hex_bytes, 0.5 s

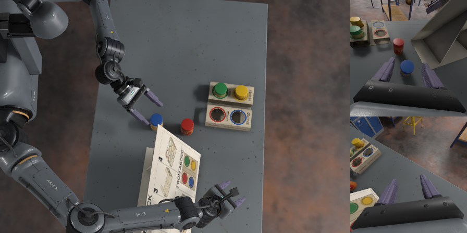R 233 1850 425, 54 71 46, 65 0 -76, 60. L -36 1869 710, 69 55 -47, -57 0 -82, 72. Base. Camera 1965, 2 94 35, 100 -2 0

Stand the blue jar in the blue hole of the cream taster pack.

8008008008008008005C576B7FC94C8008008003D2800800800
